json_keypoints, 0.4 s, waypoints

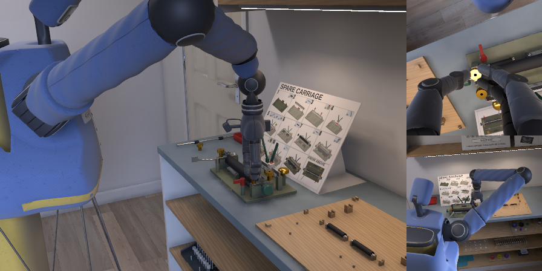R 634 -266 95, 1 0 -100, 15 99 0, 12, tips 0 -18 176, 15 16 178, -15 16 178. Base. Camera 323 -1454 597, 13 94 -30, 99 -15 -5
{"arm": {"points": [633.1, -266.3, 214.8, 631.5, -281.8, 94.8, 636.3, -250.3, 94.8], "thumb": [0.0, -18.3, 175.7], "index": [15.2, 16.0, 177.7], "middle": [-15.2, 16.2, 177.5]}, "base": [0.0, 0.0, 0.000]}

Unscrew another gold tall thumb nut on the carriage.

{"arm": {"points": [635.4, -267.3, 214.5, 642.2, -274.5, 94.5, 630.3, -258.4, 94.5], "thumb": [0.0, -9.4, 172.5], "index": [15.2, 8.0, 175.0], "middle": [-15.2, 11.4, 175.5]}, "base": [0.1, 0.8, 0.000]}
